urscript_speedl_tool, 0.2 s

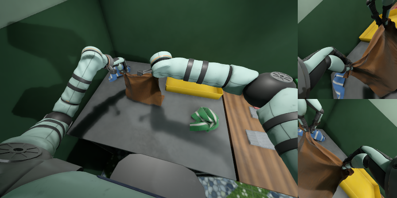R 14 387 441, -10 97 20, 4 -20 98, 0, tips 12 34 106, 17 43 106, 2 41 106. L -143 401 479, 19 97 13, -43 20 -88, 0, tips 12 -34 105, 18 -43 106, 3 -41 104. Base. Head 14 49. Camera 1382, -2 81 58, 100 2 0

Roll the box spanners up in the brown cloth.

speedl(in_tool([-0.031, 0.088, 0.058, -0.26, 0.00, -0.03]), a=5) # right
rq_move(254) # right
set_thumb([0.000, 0.000, 0.000]) # right
set_index([0.000, 0.000, 0.000]) # right
set_middle([0.000, 0.000, 0.000]) # right
speedl(in_tool([-0.022, -0.079, 0.048, 0.23, -0.03, 0.04]), a=5) # left
rq_move(255) # left
set_thumb([0.000, 0.000, 0.000]) # left
set_index([0.000, 0.000, 0.000]) # left
set_middle([0.000, 0.000, 0.000]) # left
set_base([0.000, 0.000, 0.00])
set_head([0.00, 0.00])
